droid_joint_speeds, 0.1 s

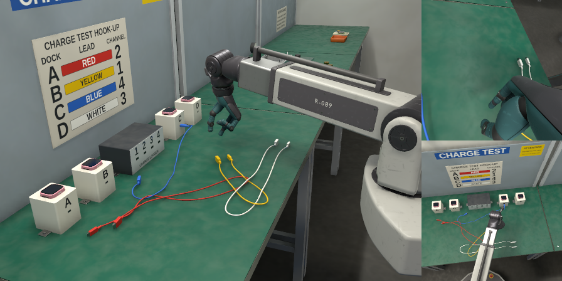R joints 35 95 90 -9 -93 120, 538 -358 76, 50 13 -86, -76 -42 -50, 9, tips 15 28 122, 15 67 123, 7 36 86, -8 32 79, -18 32 71. Torso joints 568. Base. Camera 344 895 590, 15 -90 -40, -99 -15 -3

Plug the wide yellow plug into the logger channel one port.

[-0.35, -0.09, -0.027, -0.66, -0.21, 0.46, 0.90, 0.000, 0.000, 0.000, 0.000, 0.000, 0.000, 0.000, 0.000, 0.000, 0.000, 0.000, 0.000, 0.000, 0.000, 0.000, 0.000, 0.000, 0.000, 0.00]
